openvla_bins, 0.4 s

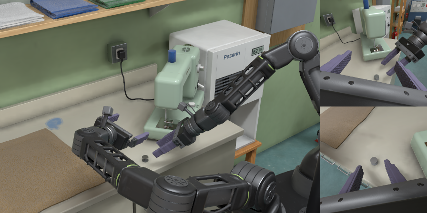R -4 149 1524, -73 50 46, 20 -48 85, 55. L -98 66 1393, 40 -13 91, 82 49 -29, 110. Camera 935, 1 -87 -49

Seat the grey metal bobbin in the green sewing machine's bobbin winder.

98 144 144 128 128 128 128 128 128 128 128 128 128 255
